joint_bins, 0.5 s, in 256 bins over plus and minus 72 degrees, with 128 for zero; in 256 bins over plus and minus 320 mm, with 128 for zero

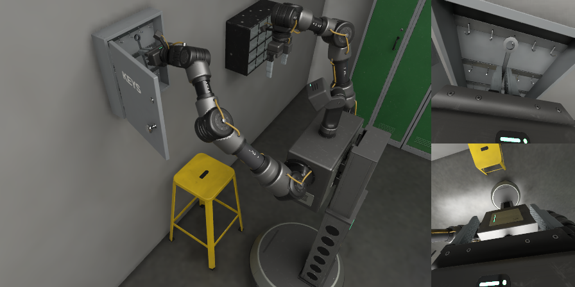R joints 166 4 -124 70 43 111 -84, 315 -27 1403, 0 0 -100, 0 -100 0, 110. L joints 136 23 -91 57 -61 -17 -61, 747 262 1464, 98 0 -21, 0 -100 0, 8. Torso joints 645. Camera -174 1053 2110, 42 -58 -70, -81 -59 0

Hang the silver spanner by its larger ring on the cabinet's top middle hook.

128 128 128 128 128 128 128 255 126 125 127 124 130 129 126 3 128
